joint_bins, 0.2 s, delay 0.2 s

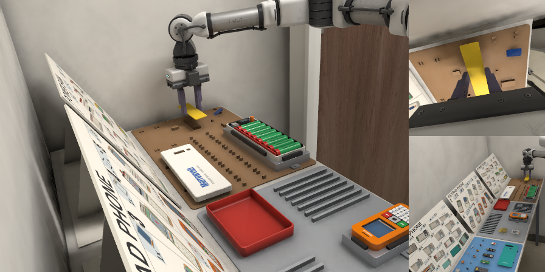R joints 75 90 -94 72 -89 86 -118, 726 -394 50, 1 0 -100, -90 -43 -1, 35. Torso joints 615. Base. Camera 670 556 405, 3 -90 -43, -99 2 -10

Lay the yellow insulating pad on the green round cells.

147 126 130 173 125 130 157 76 132 128 128 128
